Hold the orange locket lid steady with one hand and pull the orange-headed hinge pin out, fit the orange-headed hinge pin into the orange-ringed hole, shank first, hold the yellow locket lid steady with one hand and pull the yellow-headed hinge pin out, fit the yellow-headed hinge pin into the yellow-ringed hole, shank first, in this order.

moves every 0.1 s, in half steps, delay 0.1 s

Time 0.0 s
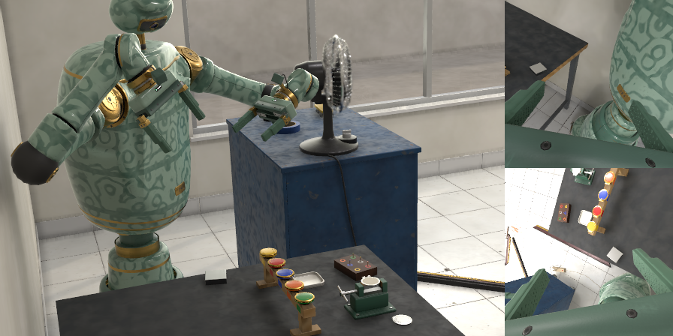C517 R457609671553585501443537426110e383609638 L489635763431544442435499576110e503635859

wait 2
R502500500502502500500
R506502499508506502500
R511506498512510501500e512510501
R517508497516514501500e521520498
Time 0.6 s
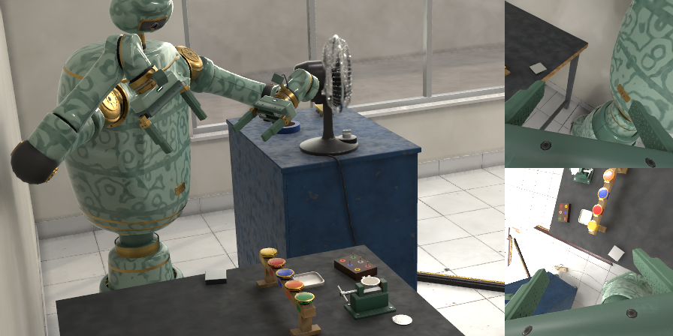C517 R458609670552585503440540431110e383609638 L489635763431544442435499576110e503635859

R523510497520518504500e523516497
R527514498523520505500e527514500
R533518499527522508500e531520498
R539520500529526510500e539518498
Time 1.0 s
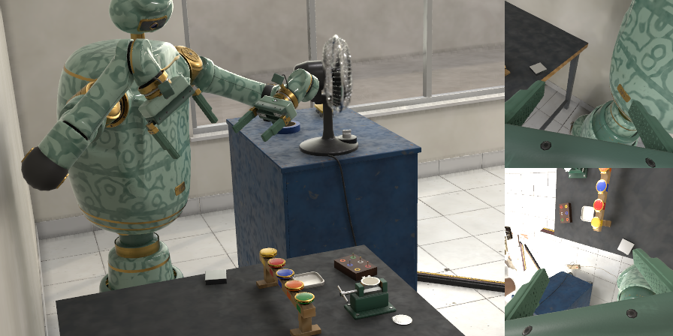C517 R463612670551586509431547445110e387612638 L489635763431544442435499576110e503635859

R544522505528530512500e545516499
R549526508528530514500e549514500
R555530512527532516500
R558532516524534519500
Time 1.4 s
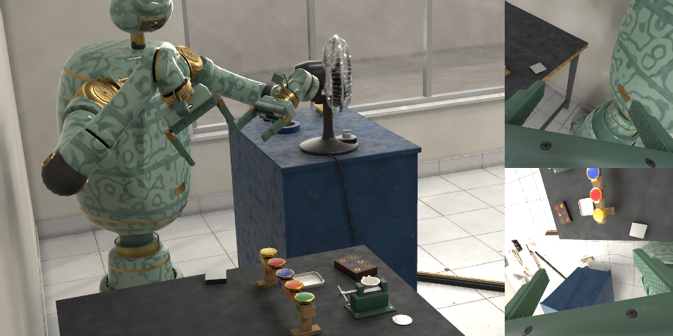C517 R473618671544588518417548473110e397615638 L489635763431544442436499576110e503635859

R559534521522536523500
R561536523517538524500e566492508
R561536523511540525500e566482508
R559536521505542526500e567474510
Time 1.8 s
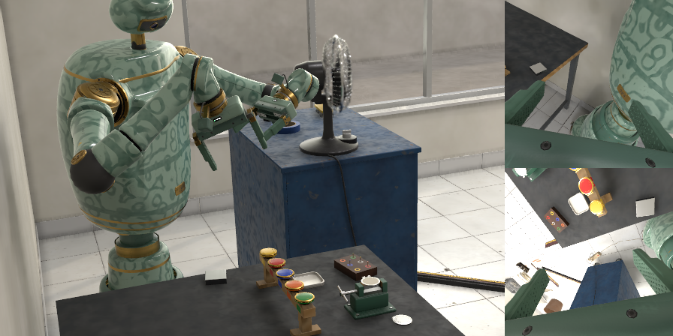C517 R487625676534592520406534504110e411616639 L489635763431544443436499576110e503635859

R555538518499542526500e568470515
R553536511491544525500e566462518
R546532504484548519500e559458519 L498498502
R542526493478550516500e557450522
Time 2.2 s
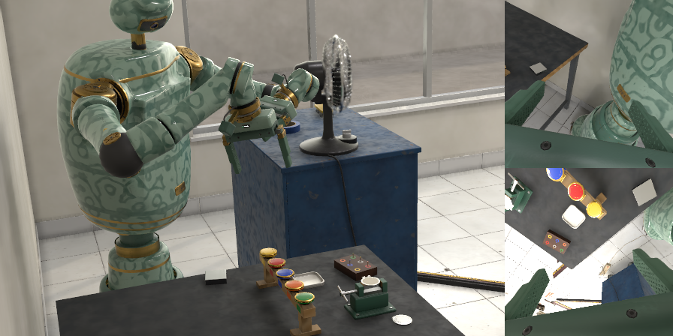C517 R500634679519598505409516538110e430606643 L489635763431544443436499576110e503635859

R539520482473550513500e550444523
R535512469468550507500e548440526
R531504460465548501500e539440527
R527492450464548496500e533440527
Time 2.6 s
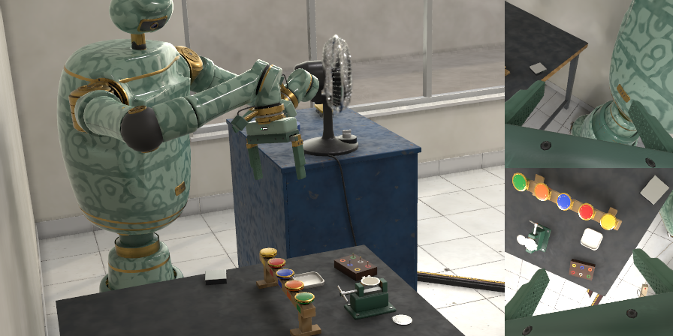C517 R508638672510597478427522565110e440594649 L489635763431544442436499576110e503635859

R520484443464546494500e525444526
R515476440465542491500e519446525
R513470439466538489500e515448524
R508464442466536487500e513452525
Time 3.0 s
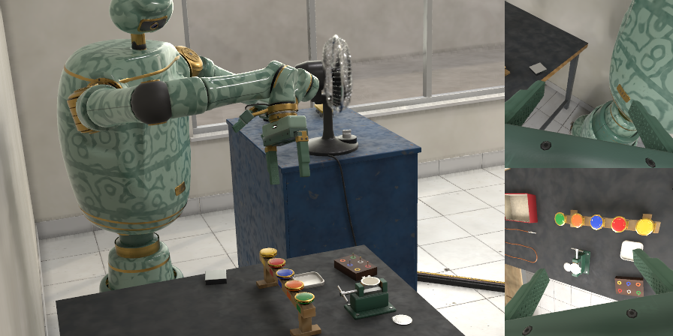C517 R512633659504587451453545576110e444582654 L489635763431544443436499576110e503635859

R503462447468530487500e510458522
R502464453474526488500e503466517 L500500500
R502466460480520490500e503472515
R498472469484516490500e502480511
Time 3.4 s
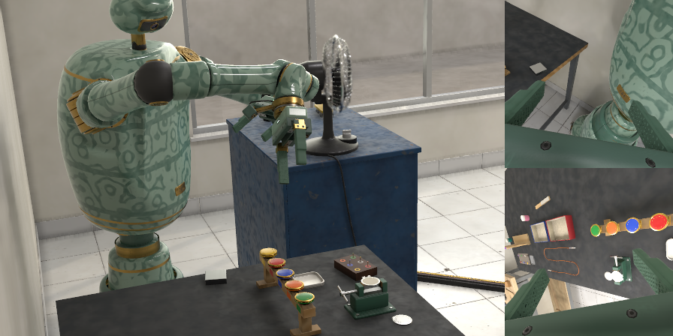C517 R513626650500577436472562573110e445576657 L489635763431544442435499576110e503635859

R498480479487510493500e500484508
R500488490493504496500
R498496498498502500500
hold
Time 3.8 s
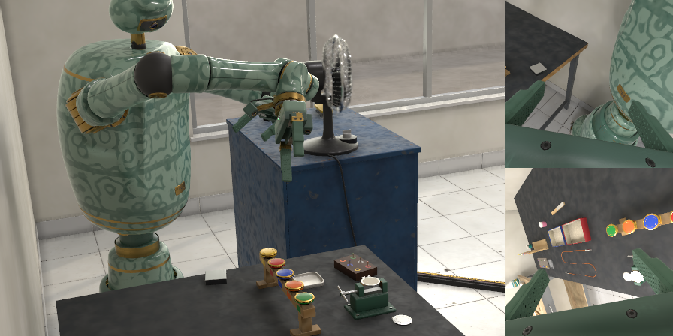C517 R513623646499572430479568570110e446572659 L489635763431544442436499576110e503635859

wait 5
R498498502
hold
hold
hold
L503498495496500499500
L514494474485500495500e507500485
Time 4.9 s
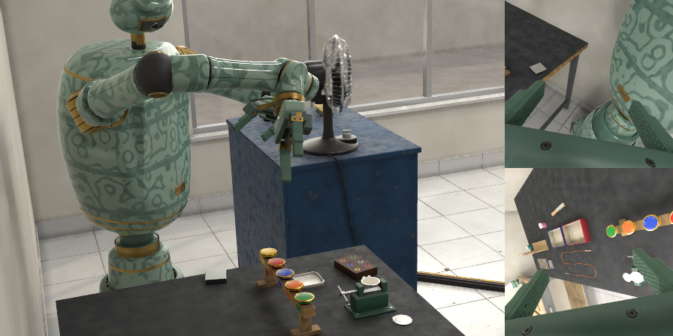C517 R513623646499572430479568570110e446572659 L489635763431543442436500576110e503635859

L530486443468500485500e517498467
L550478410452500476500e525494448
L566472379438498464500e529488429
L579468359430494453500e532482417
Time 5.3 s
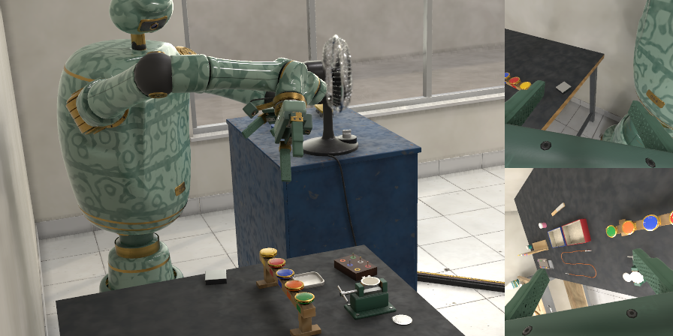C517 R513623646499572430479568570110e446572659 L499631745437533430439535571110e508634848

L585466350430488442500e530474408
L589468351438482436500e526468407
L588470357445478431500e519462410
L579474378457476432500e513462421
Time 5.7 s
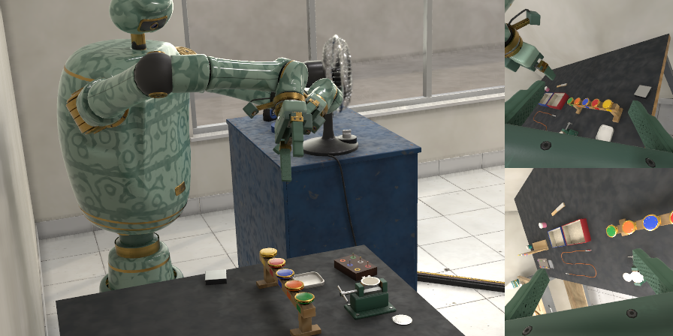C517 R513623646499572430479568570110e446572659 L518624713457520412463585538110e514627827

L568476402468478438500e505464436
L551482431478482450500e504472454
L533490460488486469500e501482474
L515496485495492487500e502492492
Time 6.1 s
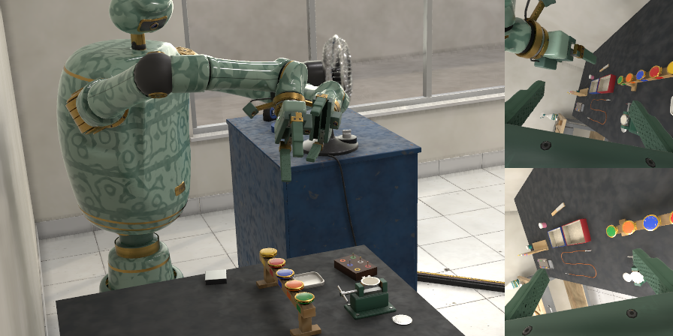C517 R513623646499572430479568570110e446572659 L529621697475517405493598519110e515621816

hold
hold
hold
hold
R500506500 L498506500
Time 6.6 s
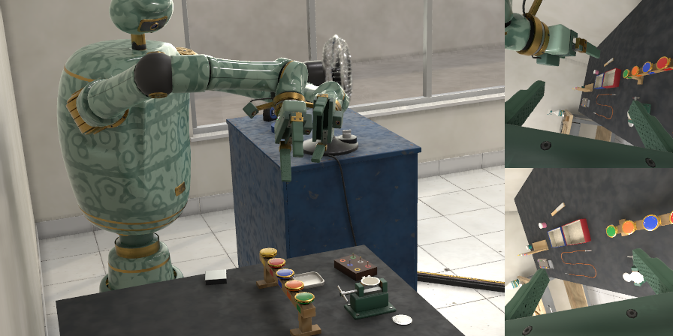C517 R513623646499572430479568570110e446572659 L530620697476516404495598518110e515621816

R500518500e502514498 L500516500e500526498
R502530500e505524497 L500530500e504544499
R502542500e505532495 L502542500e508554500
R502548500e506536493 L502548500500500502500e508558502
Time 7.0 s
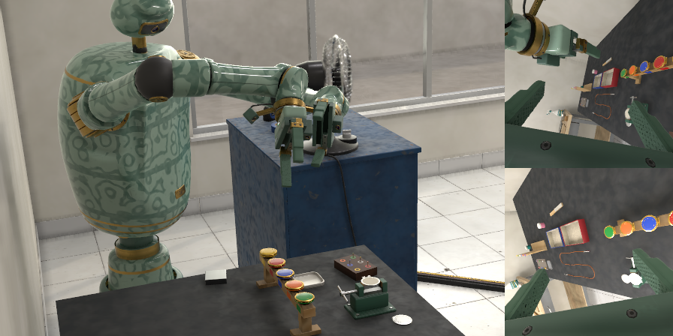C517 R513627646499572430479568570110e446575659 L529624697476517404495598518110e515626816

R500550500e508538493 L500550500e508558502
R500542500500500502500e508534493 L498542500500500500500e510552502
R500540502e506534493 L498540500e512548502
R500540502e506534493 L500540500e514548503
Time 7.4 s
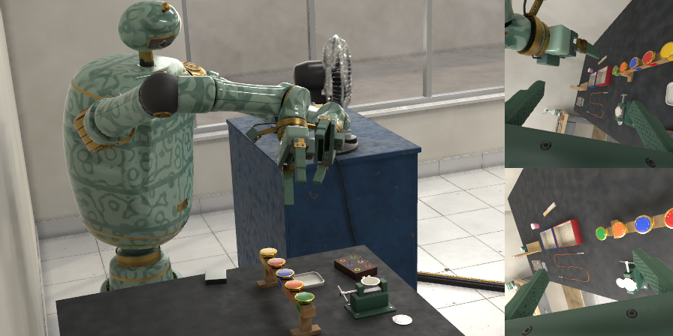C517 R513639646499572430478568570110e448585657 L530636697476517404494598519110e518641816

R498540500e504534493 L500540500e514550503
R498540500e504532493 L498540502e514550503
R500540500e506532493 L498540502e514548503
R500540502e506532493 L498538502e514548503
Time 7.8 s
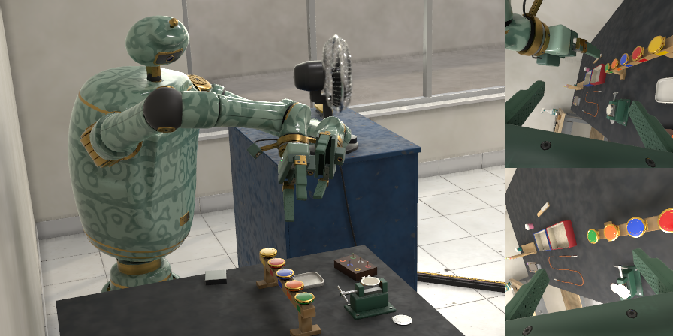C517 R513648646499572430478568570110e449592655 L530646697476517404494598519110e521652817

R500540502e506532493 L500538500e514546503
R498538500e506530493 L498538500e516546503
R498536500e504528493 L498536502e516546503
R500536502e505528495 L498536502e516546503
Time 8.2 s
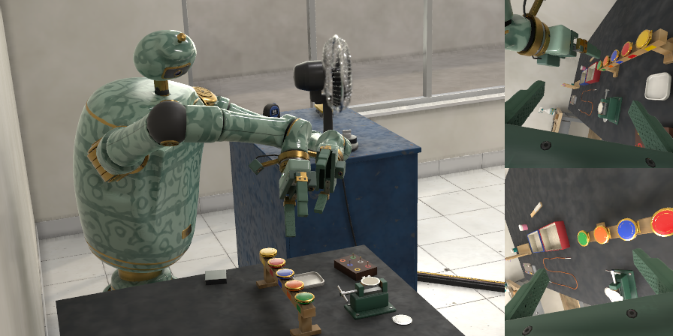C517 R513657646499572430478568570110e450599654 L530654697476517404494598519110e524662818

R500536502e505526495 L498536502e516546503
R498534502500500500500e503524497 L498536502e516546501
R496524501e500518498 L498524502e518540502
R495512503500500498500e500508502 L496512501e514528501
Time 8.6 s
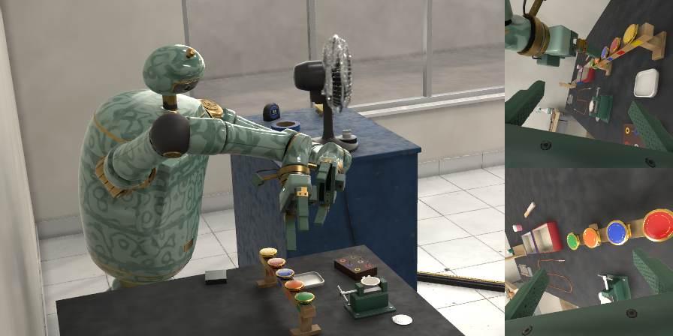C517 R513664646499572430478568570110e451603653 L530662697477517404494598519110e527669818

Re499496506 L496500501
L496496501498500498500
hold
R500502500
